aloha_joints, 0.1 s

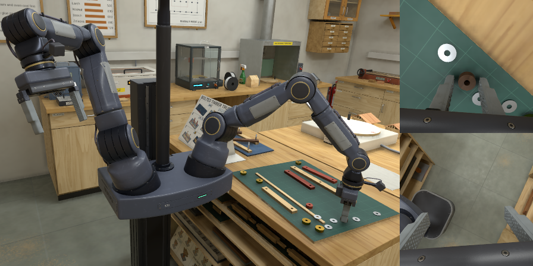R joints 25 -25 -7 95 2 89 -66, 256 -389 440, 35 20 -91, 50 -86 0, 110. L joints 20 46 -27 81 5 44 -10, 455 501 31, 0 0 -100, 51 -86 0, 36. Torso joints 589. Base. Camera 1020 -486 675, -80 50 -33, 51 86 4
[0.355, 0.808, -0.469, 1.407, 0.088, 0.765, -0.176, 0.33, 0.441, -0.439, -0.127, 1.655, 0.033, 1.551, -1.154, 1.00, 0.589, 0.000, 0.000, 0.000]

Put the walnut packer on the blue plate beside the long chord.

[0.359, 0.824, -0.467, 1.404, 0.089, 0.753, -0.175, 0.33, 0.441, -0.440, -0.127, 1.655, 0.033, 1.551, -1.154, 1.00, 0.589, 0.000, 0.000, 0.000]
